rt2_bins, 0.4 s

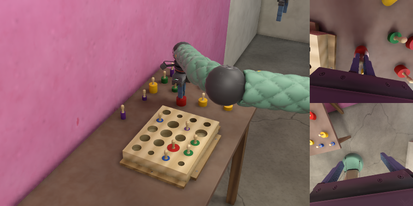R 635 -277 317, 0 0 -100, 14 -99 0, 110. L 861 226 54, 0 0 -100, 14 -99 0, 12. Camera 158 1380 942, 49 -66 -57, -81 -59 -1

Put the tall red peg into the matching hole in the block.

0 128 128 128 128 128 128 0 123 140 160 128 128 128 255
